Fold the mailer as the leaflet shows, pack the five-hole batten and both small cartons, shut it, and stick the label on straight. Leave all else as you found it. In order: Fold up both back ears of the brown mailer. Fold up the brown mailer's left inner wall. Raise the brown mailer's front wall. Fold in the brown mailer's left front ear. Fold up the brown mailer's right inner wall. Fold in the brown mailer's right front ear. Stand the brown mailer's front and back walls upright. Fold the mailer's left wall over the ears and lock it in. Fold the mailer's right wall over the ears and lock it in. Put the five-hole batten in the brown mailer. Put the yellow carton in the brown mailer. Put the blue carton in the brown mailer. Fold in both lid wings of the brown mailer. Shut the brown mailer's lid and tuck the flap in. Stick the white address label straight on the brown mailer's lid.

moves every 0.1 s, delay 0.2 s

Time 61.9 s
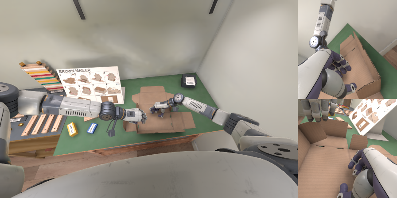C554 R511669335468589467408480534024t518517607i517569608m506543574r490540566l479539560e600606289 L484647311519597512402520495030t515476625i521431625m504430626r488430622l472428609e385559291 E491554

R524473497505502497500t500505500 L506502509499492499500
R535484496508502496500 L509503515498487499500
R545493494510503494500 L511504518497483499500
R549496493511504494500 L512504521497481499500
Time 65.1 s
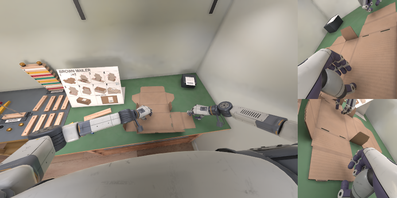C554 R581671331487599506409486539017t517524606i517569608m506543574r490540566l479539560e633576262 L497667330516598513425521437030t515476625i521431625m504430626r488430622l472428609e398605275 E491554

R500509500 L501510499
R498505501 L499510500t500501500
R496503501 L499510500
R493502501
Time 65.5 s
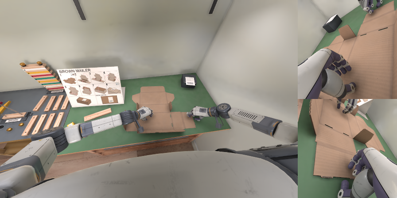C554 R582676331487599506409486538017t517524606i517569608m506543574r490540566l479539560e631580263 L498670330516598514425521437029t515474624i521431625m504430626r488430622l472428609e400607275 E491554

R491502501t500501500 Lt501504501
R491501500 Lt501505501
R492501500 Lt501506501
R493500500t501503500
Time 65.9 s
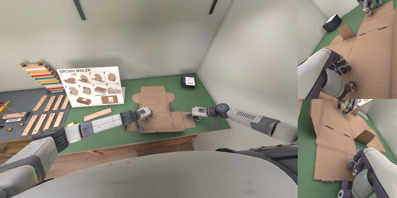C554 R580676331487599506409486538019t517522606i517569608m506543574r490540566l479539560e631581263 L498670330516598513425521437027t515473624i521431625m504430626r488430622l472428609e400607275 E491554

R493498500 Lt502505502
R494493500 Lt503505502
R493489500e504488502
R493487501t503505498 Lt504505501
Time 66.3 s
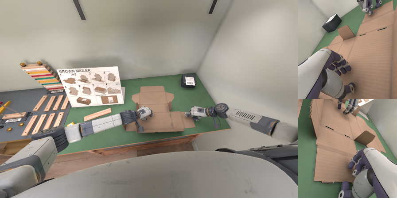C554 R579675331488599506409486538019t515522607i517569608m506543574r490540566l479539560e631580263 L498670330515598513425520437029t513475624i521431625m504430626r488430622l472428609e399607275 E491554

R491486501
R489486500t504506497 Lt505504501
R486486500 Lt506504502
R484486500t504507497 Lt507503502
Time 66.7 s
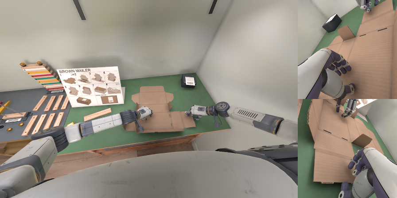C554 R577671331488599506409486538019t515522608i517569608m506543574r490540566l479539560e632576264 L498670331515598513425520438031t513476624i521431625m504430626r488430622l472428609e399607276 E491554

R481485499 Lt507502501
R478485499t503507498 Lt507501501
R476486500
R474490499 Lt507500501
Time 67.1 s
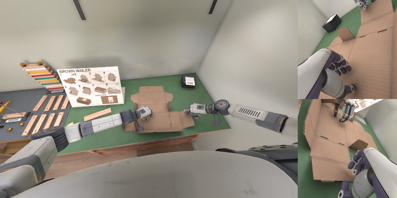C554 R573665331488599506409486538018t517523605i517569608m506543574r490540566l479539560e633572265 L498669331515598513424520438033t513478625i521431625m504430626r488430622l472428609e399606276 E491554

R473494499t502505500 Lt507500500
R473499500 Lt508500500
R473504500t501501503 Lt507500500
R475509500t500499504 Lt507500501
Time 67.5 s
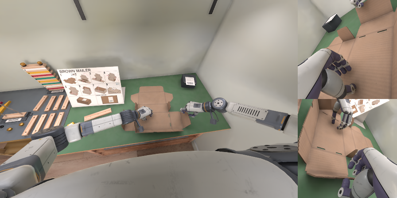C554 R564658331488599506409486538012t519529602i517569608m506543574r490540566l479539560e634571267 L498670331515598513424520438031t514477625i521431625m504430626r488430622l472428609e400606276 E491554

R477513500t498496505 Lt507500501
R479518500t498493506 Lt507500501
R479517501t498495504 Lt505502501
R481518500t499496503 Lt503503501
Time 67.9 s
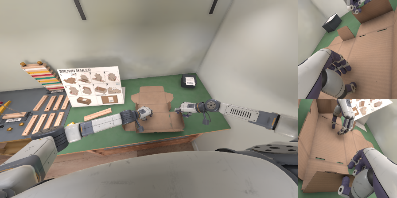C554 R555661330487599505409486538012t519529605i517569608m506543574r490540566l479539560e632576269 L498670331515598513425520438029t517474624i521431625m504430626r488430622l472428609e400606276 E491554

R483517500t499497502 Lt502504501
R488517500 Lt501505501
R492517500t500499500 Lt501506501
R496516500t500500499 Lt500506501
